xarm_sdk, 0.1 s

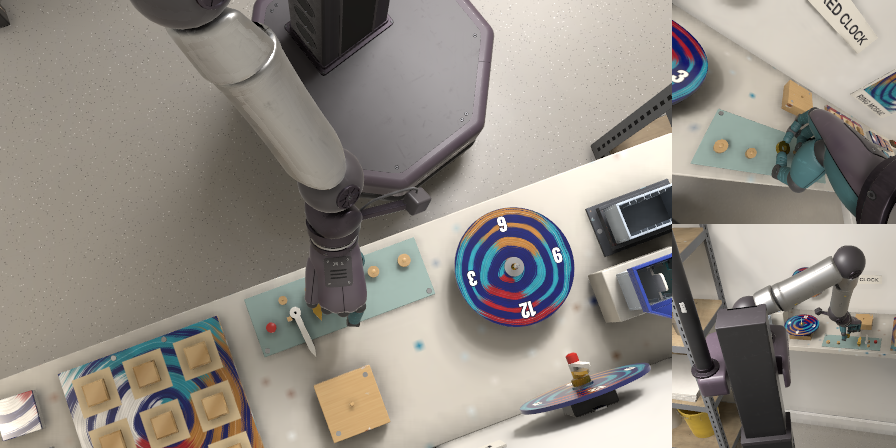R 365 -355 35, 0 0 -100, 84 -55 0, 7, tips 18 31 106, 18 62 109, 7 45 63, -10 43 56, -22 42 51. Base. Camera 411 -420 1320, -10 8 -99, 61 79 1
arm.set_servo_cartesian([365.5, -354.6, 34.8, -180.0, 0.2, 56.8])
arm.set_gripper_position(66)
arm.move_thumb(18.2, 30.8, 106.3)
arm.move_index(17.7, 62.0, 108.5)
arm.move_middle(6.5, 44.5, 62.9)
arm.move_ring(-10.1, 42.9, 56.0)
arm.move_little(-22.0, 41.8, 51.2)
base.move(0.0, 0.0, 0.0)

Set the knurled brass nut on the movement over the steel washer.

arm.set_servo_cartesian([387.6, -318.1, 55.1, -179.9, 0.2, 63.8])
arm.set_gripper_position(0)
arm.move_thumb(17.6, 35.0, 104.6)
arm.move_index(18.9, 55.1, 105.4)
arm.move_middle(6.5, 44.6, 62.8)
arm.move_ring(-10.2, 43.1, 55.8)
arm.move_little(-21.7, 41.9, 51.3)
